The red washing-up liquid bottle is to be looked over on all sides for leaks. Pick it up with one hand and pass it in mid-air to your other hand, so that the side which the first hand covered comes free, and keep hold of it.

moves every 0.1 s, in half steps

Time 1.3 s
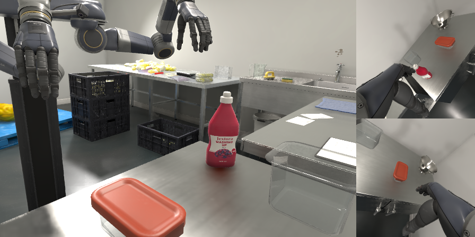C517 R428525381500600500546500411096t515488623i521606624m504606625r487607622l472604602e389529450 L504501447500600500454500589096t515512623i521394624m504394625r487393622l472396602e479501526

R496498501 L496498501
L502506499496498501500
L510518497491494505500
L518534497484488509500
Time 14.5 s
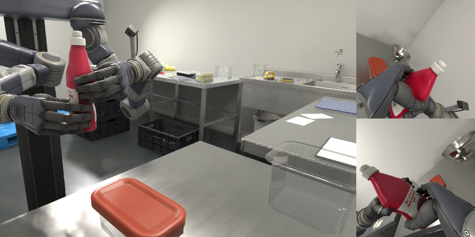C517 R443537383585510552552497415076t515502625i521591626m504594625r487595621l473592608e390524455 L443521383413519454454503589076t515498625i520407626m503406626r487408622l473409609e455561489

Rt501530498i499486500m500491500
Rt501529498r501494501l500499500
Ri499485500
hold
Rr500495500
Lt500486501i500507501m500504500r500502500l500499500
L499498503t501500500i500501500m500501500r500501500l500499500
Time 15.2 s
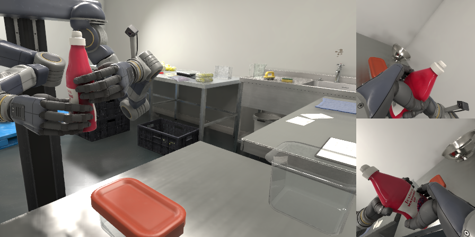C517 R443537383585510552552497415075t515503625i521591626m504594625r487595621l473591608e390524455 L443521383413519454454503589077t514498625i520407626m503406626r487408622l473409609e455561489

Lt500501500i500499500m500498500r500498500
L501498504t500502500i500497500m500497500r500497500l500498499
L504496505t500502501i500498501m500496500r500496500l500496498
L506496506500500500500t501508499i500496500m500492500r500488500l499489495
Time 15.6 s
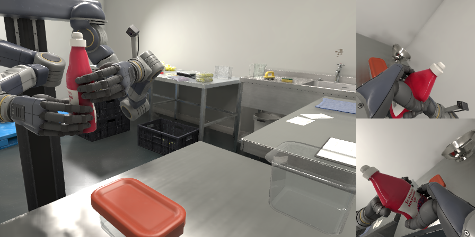C517 R443537383585510552552497415075t514503625i521591626m503594625r487595621l473591608e390524455 L444521384413519454454504589084t514502625i520403626m503403626r487405622l474409608e455561490

L514498510t501509498i501492498m501491499r501491500l499490495
L524496516t501508498m501493500r501493500
L539494523r501496500l499493497
L556492533m500499500
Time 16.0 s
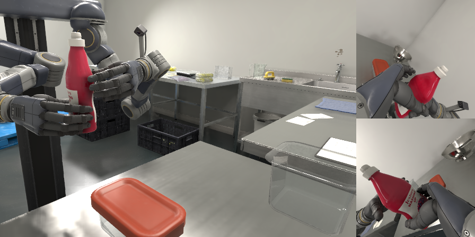C517 R443537383585510552552497415075t514503625i521591626m503594625r487595621l473591608e390524455 L450521387413519454454503589096t515511623i521395624m504393626r487394622l473401605e456560491

L566492538i500499500l499494497
L569492539e526480517
L566490538
L563490535
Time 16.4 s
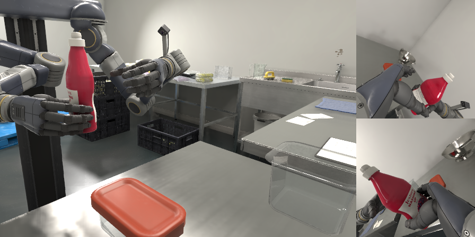C517 R443537383585510552552497415075t514503625i521591626m503594625r487595621l473591608e390524455 L465519395413519454454503589096t515512623i521394624m504394625r488393622l472396602e461557494

L553492529
L541492525
Rt503528498i500486500r501494501l499499501 L529494518
L516496512
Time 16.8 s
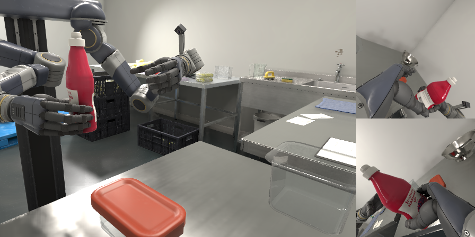C517 R443537383585510552552497415075t514503625i521591626m503594625r487595621l472592608e390524455 L476518401413519454454503589096t515512623i521394624m504393625r488393622l472396602e464554495

L506498506
hold
Rr501495500l501498501 L496498501
hold
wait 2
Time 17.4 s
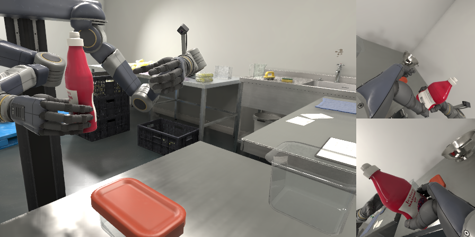C517 R443537383585510552552497415075t515503625i521591626m503594625r487594622l472590609e390524455 L477518401413519454454503589096t515512623i521394624m504393625r488393622l472396602e465553495

Rt501529498m501491499l499500500
hold
hold
hold
hold
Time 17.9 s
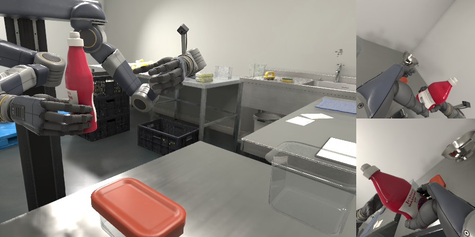C517 R443537383585510552552497415075t515503625i521591626m503594625r487595622l471591609e390524455 L477518401413519454454503589096t515512623i521394624m504393625r488393622l472396602e465553495

hold
hold
hold
hold
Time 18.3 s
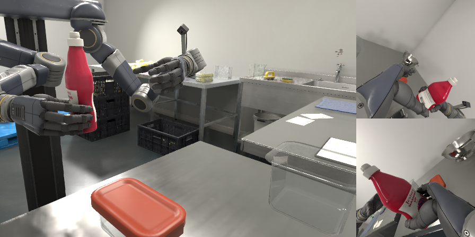C517 R443537383585510552552497415075t515503625i521591626m503594625r487595622l471591609e390524455 L477518401413519454454503589096t515512623i521394624m504393625r488393622l472396602e465553495

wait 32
Rt502528498r502495500l498499500
hold
hold
Rm501491500l500501500
hold
Rl503500500
hold
Rr500494501l502498501
hold
hold
Rt503528498r501495500l499499500
hold
hold
hold
hold
hold
Rt500529498m501492500l499502499
hold
hold
hold
hold
hold
hold
hold
hold
hold
hold
hold
hold
Rt499529498
hold
hold
hold
hold
hold
hold
hold
hold
Rt502529498
hold
hold
hold
hold
hold
hold
hold
hold
hold
hold
hold
hold
hold
hold
hold
hold
Rt503529498l498502499
hold
hold
hold
hold
hold
hold
hold
hold
hold
hold
hold
Rt501529498l499502499
hold
hold
hold
hold
hold
hold
hold
hold
hold
hold
hold
hold
hold
hold
hold
hold
hold
hold
hold
hold
hold
hold
hold
hold
hold
hold
hold
hold
hold
hold
hold
Rt501529498i501486500r500495501l500502499
done
